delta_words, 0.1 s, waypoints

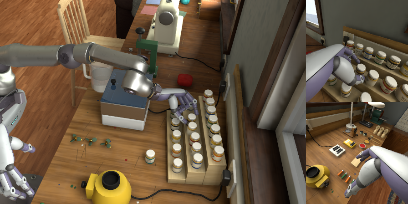R -277 686 478, 35 92 19, 15 15 -98, 106, tips 16 -12 136, 28 115 137, 6 116 138, -18 116 134. L 193 800 829, 57 68 -47, -71 12 -69, 20, tips 17 -22 137, 25 -80 139, 5 -36 98, -11 -30 88. Camera 907, 5 66 75, 100 -7 0

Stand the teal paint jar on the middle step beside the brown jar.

R away 1 L left 6 up 4 away 3 tipaway 0t500501500i500500500m500500500r500500501
